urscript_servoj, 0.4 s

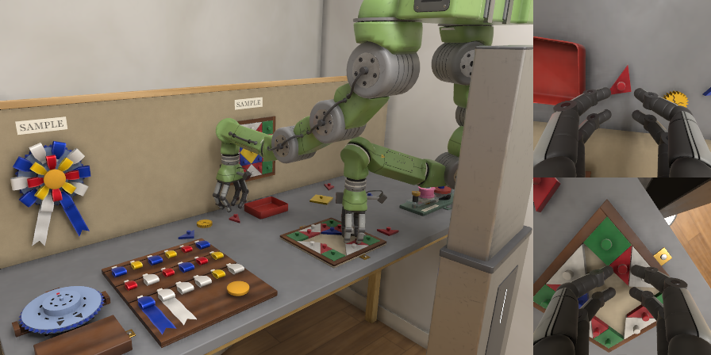R joints -54 -31 38 102 126 139 49, 241 22 894, 0 0 -100, -67 74 0, 24, tips 18 -20 146, 18 20 147, -18 18 146, -18 -18 147. L joints -6 43 5 45 142 113 59, 650 140 908, 0 1 -100, 0 100 1, 32, tips 18 24 146, 18 -24 146, -18 -24 146, -18 24 147. Torso joints 804. Base. Camera -396 1017 1452, 67 -67 -31, -71 -71 0
servoj([-0.9471, -0.5348, 0.6568, 1.7747, 2.2078, 2.4299, 0.8481]) # right
rq_move(207) # right
set_thumb([0.018, -0.020, 0.146]) # right
set_index([0.018, 0.020, 0.147]) # right
set_middle([-0.018, 0.018, 0.146]) # right
set_ring([-0.018, -0.018, 0.147]) # right
servoj([-0.1038, 0.7527, 0.0885, 0.7791, 2.4832, 1.9804, 1.0242]) # left
rq_move(191) # left
set_thumb([0.018, 0.024, 0.146]) # left
set_index([0.018, -0.024, 0.146]) # left
set_middle([-0.018, -0.024, 0.146]) # left
set_ring([-0.018, 0.024, 0.147]) # left
set_torso([0.804])
set_base([0.000, 0.000, 0.0000])

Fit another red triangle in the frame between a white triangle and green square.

servoj([-0.8430, -0.7450, 0.7989, 1.8774, 2.1475, 2.5040, 0.7473]) # right
rq_move(209) # right
set_index([0.018, 0.019, 0.147]) # right
set_middle([-0.018, 0.019, 0.146]) # right
set_ring([-0.018, -0.019, 0.147]) # right
servoj([-0.1063, 0.7689, 0.0472, 0.8051, 2.4881, 1.9765, 1.0289]) # left
rq_move(189) # left
set_thumb([0.018, 0.024, 0.147]) # left
set_index([0.018, -0.024, 0.147]) # left
set_middle([-0.018, -0.024, 0.147]) # left
set_ring([-0.018, 0.023, 0.147]) # left
set_base([0.000, 0.000, -0.0002])
